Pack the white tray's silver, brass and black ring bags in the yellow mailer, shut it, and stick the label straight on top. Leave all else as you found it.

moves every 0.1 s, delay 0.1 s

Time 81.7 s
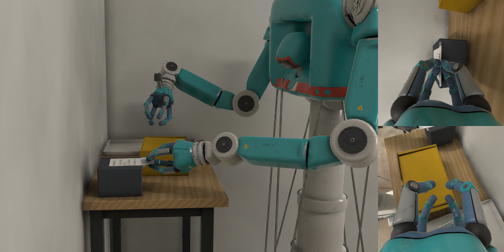C510 R475557611481566427443553563031t500477623i521500623m500522623r478500623e553547642 L479573534410523536543560568002t500506624i508500623m500491623r493500624e591550483

Ri501500500 L510492500m500516490
L511486501m500515491
L512480502t500488493i488500493m500509495r512500492
L515475502
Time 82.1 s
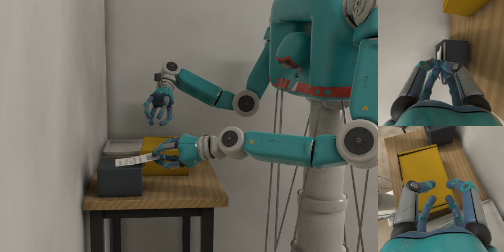C510 R475557611481566427443553563032t500477623i522500623m500522623r477500623e553547641 L483569534410523536543560568000t500505624i507500623m500493622r494500623e594550481

L518472502i487500492
L515476502r512500493
L510483502
L505490501
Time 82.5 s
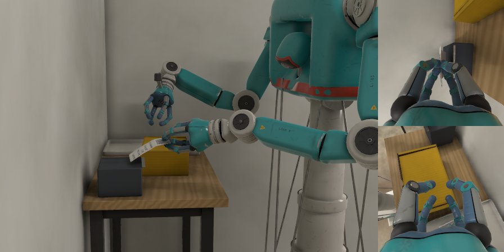C510 R475557611481566427443553563032t500477623i523500623m500522623r477500623e553547641 L489560535410523536543560568000t500506624i507500623m500492622r493500623e598549477

Li487501493m501508496
L501499500
hold
hold
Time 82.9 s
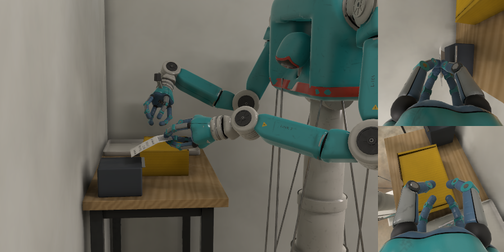C510 R475557611481566427443553563032t500477623i523500623m500522623r477500623e553547642 L490557535410523536543560568000t500506624i507500623m500492622r493500623e599549477

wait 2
L501498500
Lt500487492i487501492m501508496
Li487501492m501508496
Li487501493m501508496
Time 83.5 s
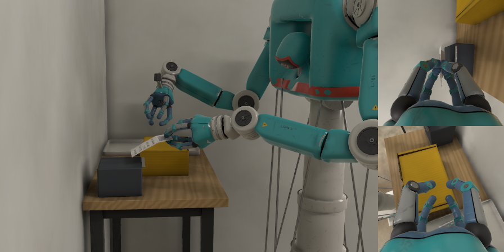C510 R475557611481566427443553563032t500477623i523500623m500522623r477500623e553547642 L491557535410523536543560568000t500506624i507500623m500492622r493500623e599549477

Li487501493m501508496
L501498505i487502493m502508496
L502498513500501500500i487502492m502507496
L503499524500502500500i487502492m502507496e496504513
